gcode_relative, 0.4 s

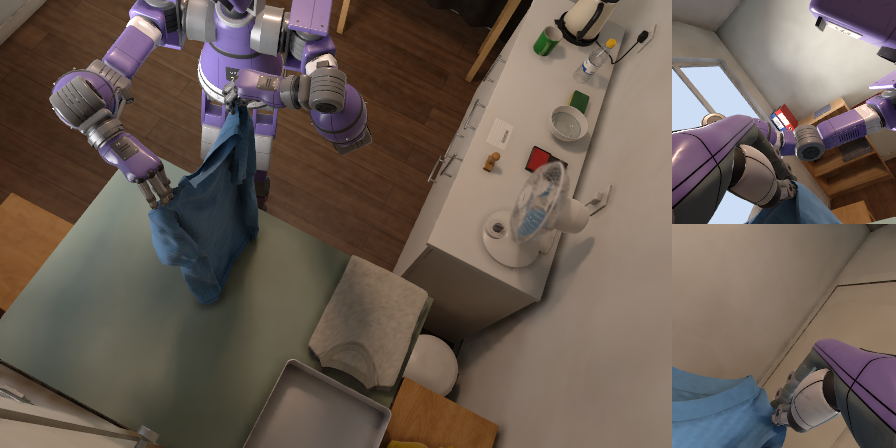R 614 -29 1454, 32 42 -85, 50 68 53, 0, tips 14 39 125, 22 48 125, 6 49 126, -12 47 122. L 369 62 1453, -3 -45 -89, 7 89 -46, 0, tips 16 -40 125, 21 -51 126, 5 -51 126, -13 -47 122. Base. Camera 1052 185 2426, -41 11 -91, -10 98 16

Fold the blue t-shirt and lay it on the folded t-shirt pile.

T1 G91 G1 X7.1 Y19.9 Z39.4 A3.0 B-1.4 C-2.4 S0.0
T2 G91 G1 X8.1 Y21.1 Z38.5 A-2.5 B0.4 C1.9 S0.3
